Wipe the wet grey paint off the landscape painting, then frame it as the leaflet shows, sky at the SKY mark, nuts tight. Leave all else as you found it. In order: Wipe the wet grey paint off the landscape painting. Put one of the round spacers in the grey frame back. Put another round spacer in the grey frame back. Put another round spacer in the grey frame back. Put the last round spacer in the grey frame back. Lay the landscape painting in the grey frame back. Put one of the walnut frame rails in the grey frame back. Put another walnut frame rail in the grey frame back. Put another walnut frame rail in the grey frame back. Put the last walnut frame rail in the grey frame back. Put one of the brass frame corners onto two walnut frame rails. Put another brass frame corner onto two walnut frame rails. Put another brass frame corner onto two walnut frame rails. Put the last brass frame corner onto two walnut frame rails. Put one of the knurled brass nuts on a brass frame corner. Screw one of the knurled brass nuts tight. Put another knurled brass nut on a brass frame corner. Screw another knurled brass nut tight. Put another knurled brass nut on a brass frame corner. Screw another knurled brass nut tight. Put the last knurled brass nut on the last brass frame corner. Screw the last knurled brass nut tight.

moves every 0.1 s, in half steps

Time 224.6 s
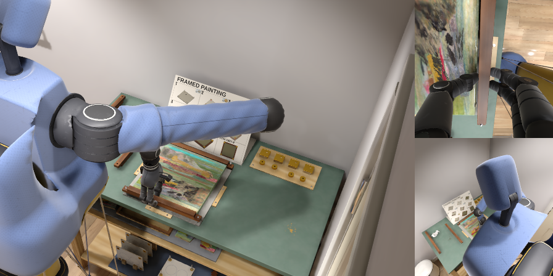C544 R471877547504600496456498410018t500480676i515520677m485520677e565750536

R499496504
R499498504e508494488
R500498500502500501500e510492482
R499498497
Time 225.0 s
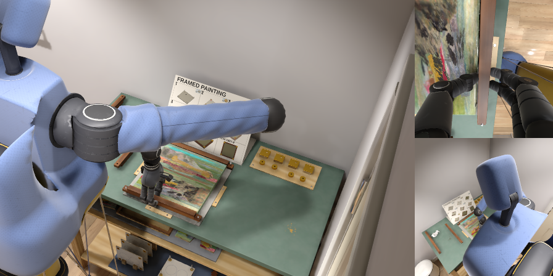C544 R471877547503600496456498410018t500480676i515520677m485520677e566749534

R498498495
R496498494499500502500
R497498497
R498498499
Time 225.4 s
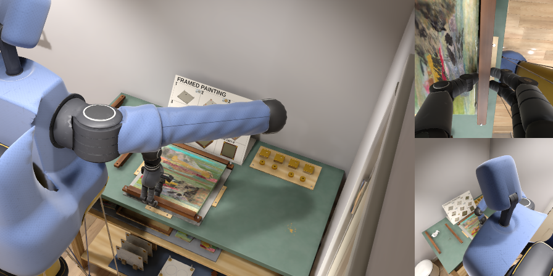C544 R471877547502600496456497410018t500480676i515520677m485520677e567749533

R498498499502500501500
hold
hold
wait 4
R496498499t500508497i500493498m500493498
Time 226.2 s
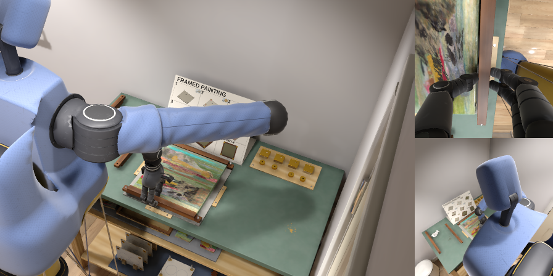C544 R471877547501600497456498410018t500480676i515520677m485520677e567749531

Rt500501500i500499500m500499500
Rt500498500i500501500m500501500
Rt500497500i500503500m500503500
Rt500496500i500504500m500504500
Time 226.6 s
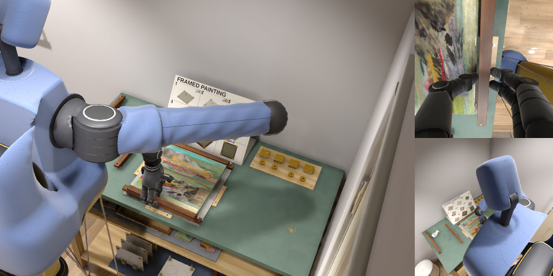C544 R471877546501600497456498410022t500478676i515522678m485522678e567750532

Rt500492500i500506500m500506500
Rt500491500
Rt500492500
Rt500495500
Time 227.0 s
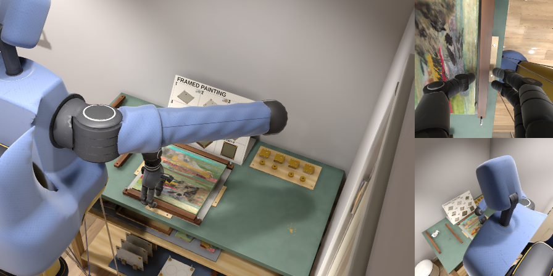C544 R471877547501600497456498410036t500469676i515528678m485528678e567750532

Rt500497500
R496486501t500497500i500502500m500501500
R495466502500502500500
R492452512500508500500t500501500m500501500
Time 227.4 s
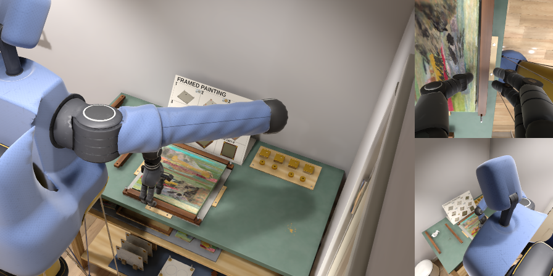C544 R471874547501600497455498411040t500466676i515529678m485529678e567748532

R484450528500518500500t500503500
R473458552500532500500
R464470572500544500500e475474559
R463480574500544500500
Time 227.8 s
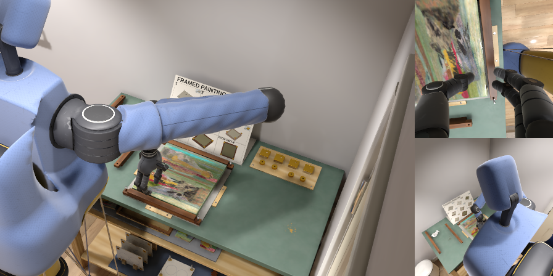C544 R466866557500600497437498422038t500469676i515530678m485529678e564742542

R469490557500534500500
R476496543501528498500
R479496541503528499500
R475496546502530501500
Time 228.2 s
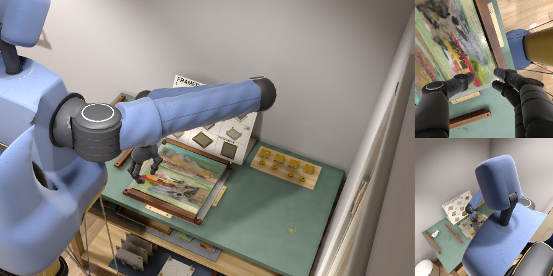C544 R461865568500600498421499439038t500469676i515530678m485529678e558741551

R473498552502532501500
R473498552503532499500
R476498543501526498500
R478498539500524500500e486496522
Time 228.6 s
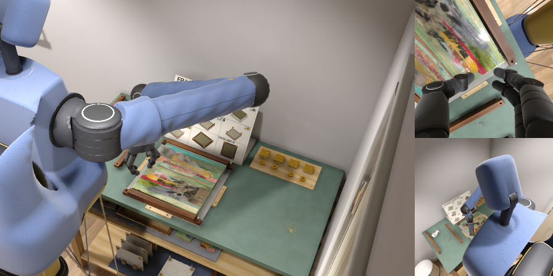C544 R456865578500600498409499457038t500469676i515530678m485529678e553742558

R476498544502528501500
R475498546502528501500
R478498539501524498500
R482498532501520498500
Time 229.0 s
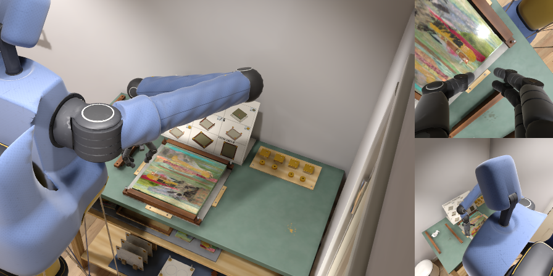C544 R451865587500600498403499475038t500469676i515530678m485529678e549742564

R480496531502520501500e485492518
R481496536502524501500e482470527
R476498544502528501500e472468537
R476498544501528498500
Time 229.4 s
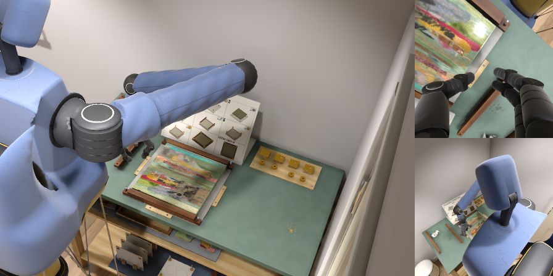C544 R447865595499600499400499493038t500469676i515530678m485529678e543738571

R480498538501522498500
R483498530500520500500
R483498530502520501500
R480498539502524501500
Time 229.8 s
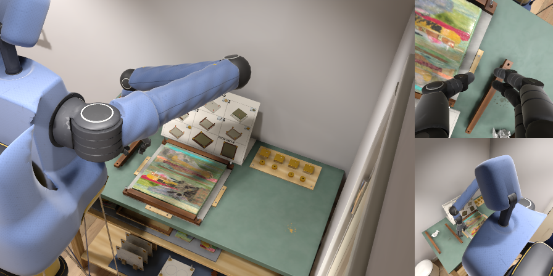C544 R444865602500600499400500509038t500469676i515530678m485529678e539738576

R472502554501534498500
R466504560501538498500
R467504556501534498500
R476504544503528499500
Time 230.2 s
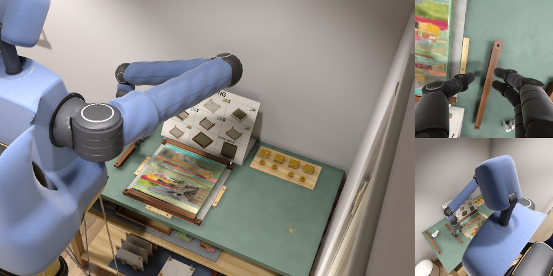C544 R438866614500600499406500533038t500469676i515530678m485529678e532741582

R482502532502520501500e483506513
R489500519502512501500
hold
R497498501500502500500
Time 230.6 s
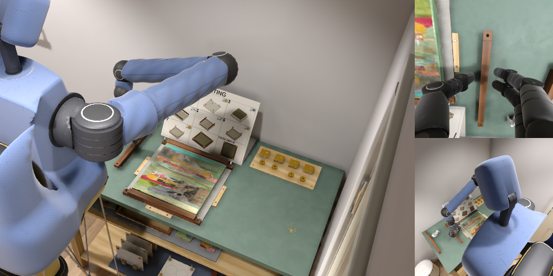C544 R436867619500600500409500542038t500469676i515530678m485529678e529741584

hold
R496498499
hold
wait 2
R507504517
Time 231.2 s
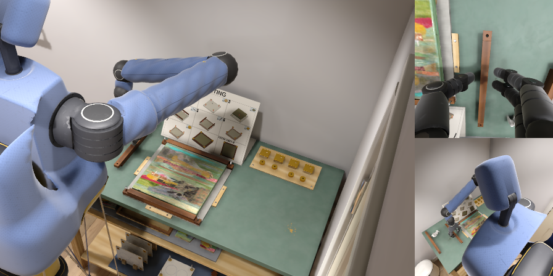C544 R436867619500600500410500543038t500469676i515530678m485529678e529741584

R515512535
R523520555
R526524564
R526524564e492506506
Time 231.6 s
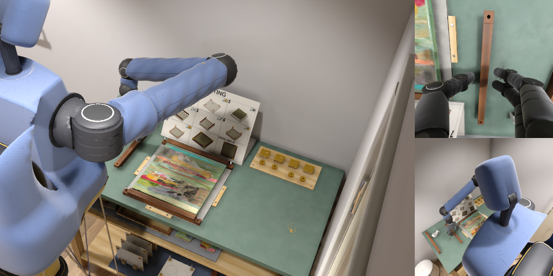C544 R441871629500600499410500543038t500469676i515530678m485529678e528743584

R522520557503502499500e492506506
R519516547e492506506
R514514537
R510514527
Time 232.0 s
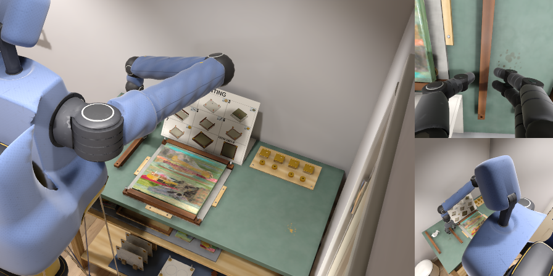C544 R445875640500600500410500543038t500469676i515530678m485529678e526744586

R506518519
R503526510
R499530502
R498528499
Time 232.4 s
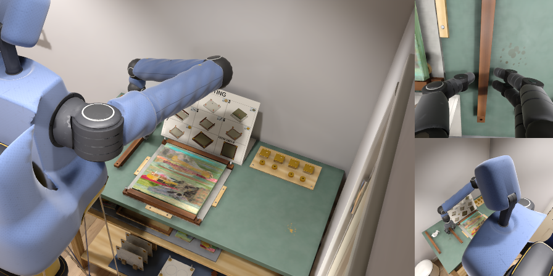C544 R446880642500600500410500543038t500469676i515530678m485529678e525748586

R498522499
R498512499
hold
hold
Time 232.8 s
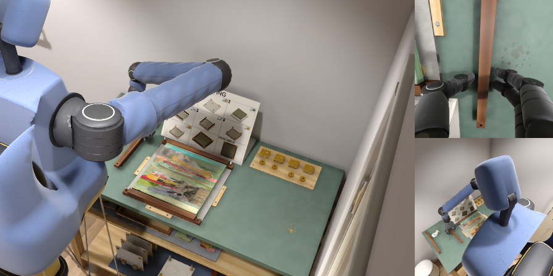C544 R446884643500600500410500543038t500469676i515530678m485529678e524750586

R496498499t500503500i500497500m500496500
Rt500511500i500489500m500488500
hold
Rt500501500i500500501m500499500
Rt500505498i500497499m500496498
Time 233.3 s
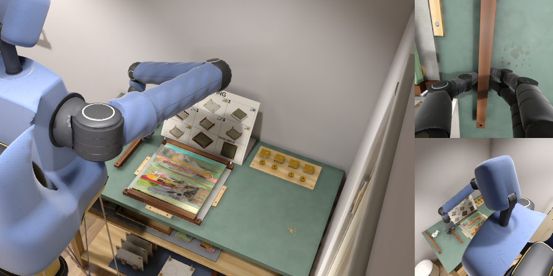C544 R446884643500600500410500543022t500477677i515521678m485521678e524750586

Rt500513495i500491497m500490496
Rt500522492i500483494m500482494
Rt500521491i500484494m500482493
hold
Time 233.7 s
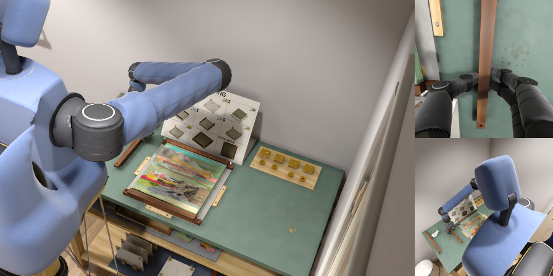C544 R446884643500600500410500543018t500480675i515520677m485520677e524750586

Rt500520492
Rm500482494
Rt500519492
hold
R498494499
R498478499
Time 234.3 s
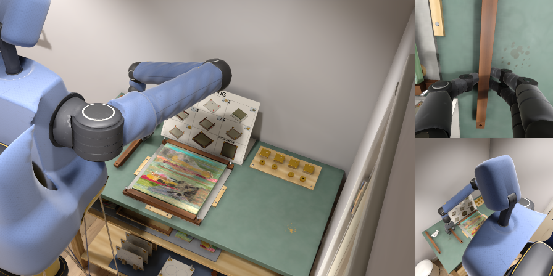C544 R446883643500600500410500543018t500480675i515520677m485520678e524750586

R498460499e506474502
R497448497t500518493i500486495m500484494e511466500
R498442493e514466496
R500444481e518472492
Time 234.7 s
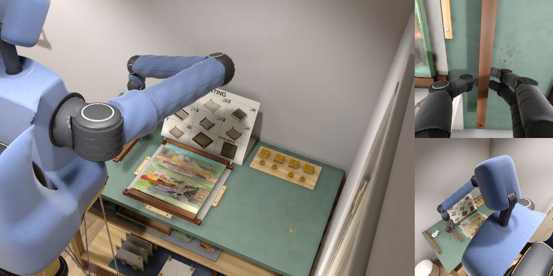C544 R447873642500600501410500543018t500480676i515520677m485520678e526744586

R503448467e524474485
R505458444e531478477
R506468430e535482472
R505482438
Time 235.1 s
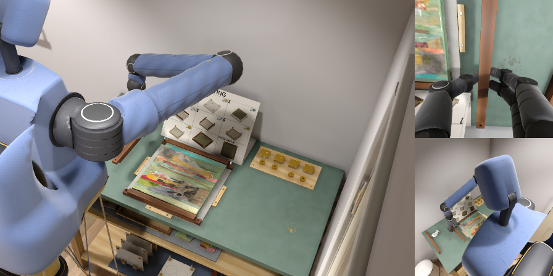C544 R448865630500600501410500543018t500480676i515520677m485520678e533738581

R503490455t500517493
R503496456
R504498453i500487495
R504498453
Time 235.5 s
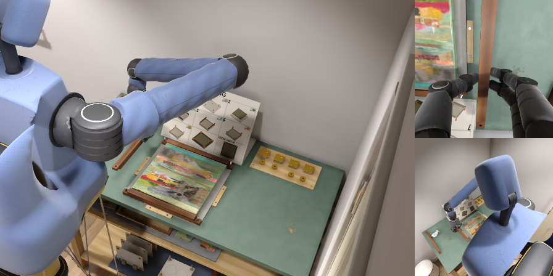C544 R450865621500600501410500543018t500479676i515520677m485520678e537738577

R502496458
R502496465
R501498466
R503498461
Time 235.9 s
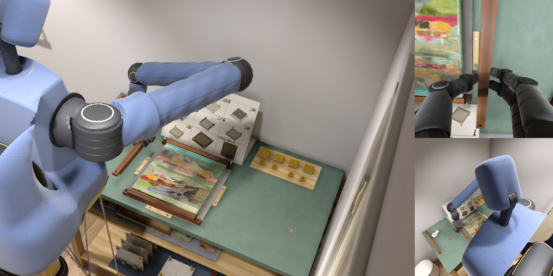C544 R451865613500600501410500543018t500479676i515520677m485520678e541739574

R503498455
R504498459e517500481
R501498466e514498486
R501496466e514500484
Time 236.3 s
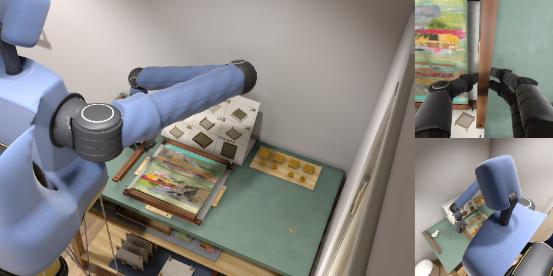C544 R452865605500600501410500543018t500479676i515520677m485520678e544739570

R501496460e521502478
R503498455e519502477
R503498456
R502496465
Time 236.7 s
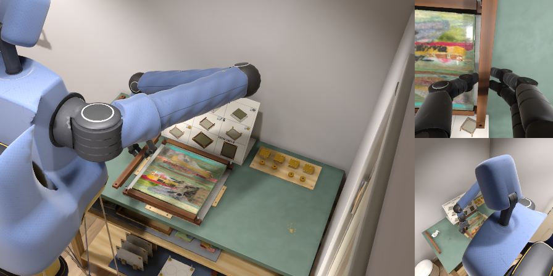C544 R453865597500600501410500543018t500479676i515520677m485520678e547739567

R502498471498500499500
R503498461
R504500446
R506500441
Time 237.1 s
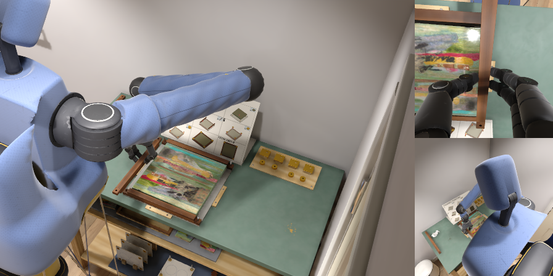C544 R454865589501600500410500544018t500479676i515520677m485520678e550741563

R504502446
R502500458
R500500470
hold
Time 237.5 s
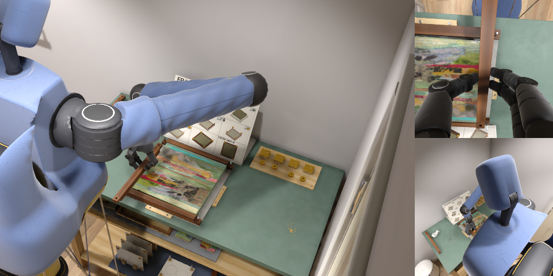C544 R456866580501600500410500544018t500479676i515520677m485520678e553743559

R498498495
Re506496494
hold
hold
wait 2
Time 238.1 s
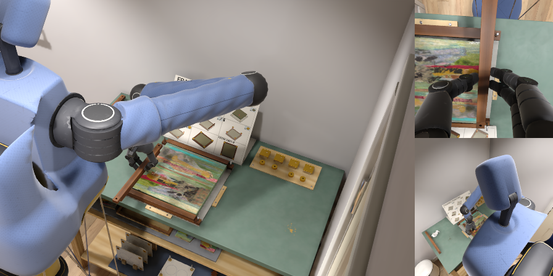C544 R456866580500600500410500544018t500479676i515520677m485520678e553742559

R502500518499500502500
R506502536501500503500
R512504555501500503500e508496490
R513504564501500503500e508490494
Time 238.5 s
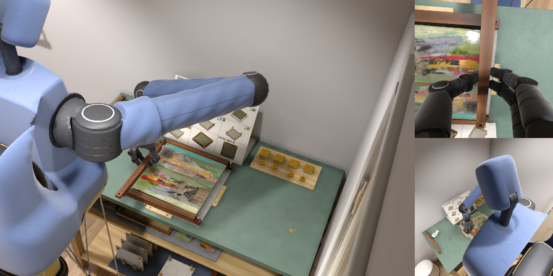C544 R458867588499600500410499543018t500479676i515520677m485520678e553742558

R513504566503498503500e504494495
R512502562503498503500e505498493
R509502552501500503500e504502495
R509502541501502503500e504500495
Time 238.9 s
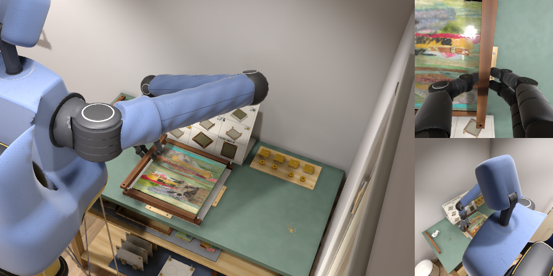C544 R461869601497600501410497543018t500479676i515520677m485520678e553741559

R506502532501500503500
R503504522502498501500
R500510513
R498516506502500501500
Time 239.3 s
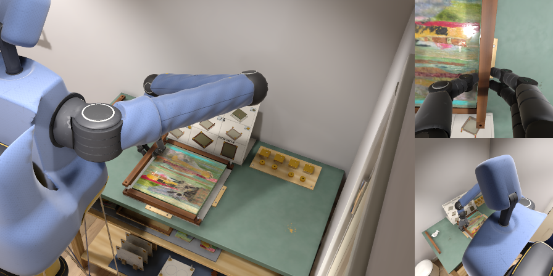C544 R462871605496600502409496542018t500479676i515520677m485520678e553742559

R497520503
R498520499
R499512497
hold
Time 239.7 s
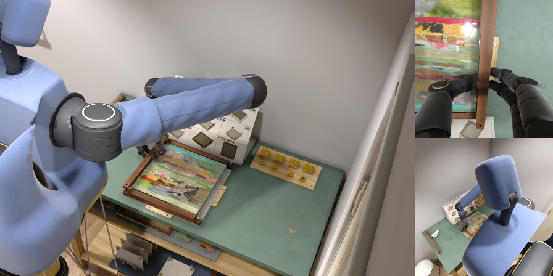C544 R462875605495600502410495542018t500479676i515520677m485520678e552745559

R496498499
R494498498
R494498500
R493498502
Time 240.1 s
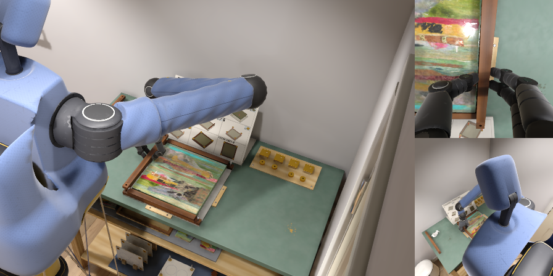C544 R461875605495600502410495542018t500479676i515520677m485520678e552745559

R497500501
R500500500
R503498499
R503498497
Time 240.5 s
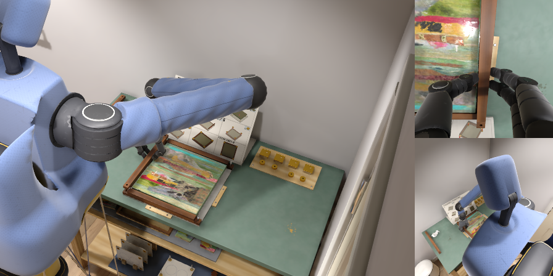C544 R462875605495600502410495542018t500479676i515520677m485520678e552745559

R501500498
R496500501
R491500501
R489500500
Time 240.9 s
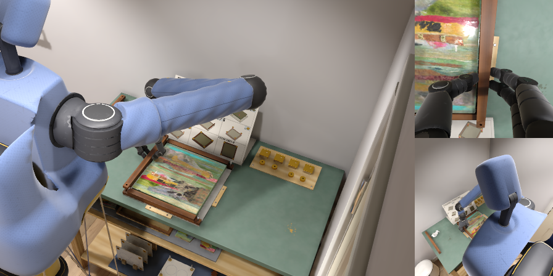C544 R461876605495600502410495542018t500479676i515520677m485520678e552746559

R494500498
R501498498
hold
hold
Ri500487496m500483493
